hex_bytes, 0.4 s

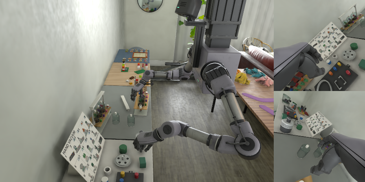R 8 893 1561, -14 97 -17, -69 -22 -69, 70, tips 15 4 124, 24 89 126, 5 89 126, -11 40 66, -27 38 59. L 38 770 820, -16 99 5, 94 17 -30, 23, tips 15 -28 124, 22 -66 125, 5 -66 125, -11 -40 66, -27 -38 60. Base. Camera 1092, 1 46 89, 100 -1 0

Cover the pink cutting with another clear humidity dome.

9B7BA5B4EA7B79F96843D800800800800800800800800800800800800800800800800800800800800800C12800800800800800800800800800800800800800800800800800800
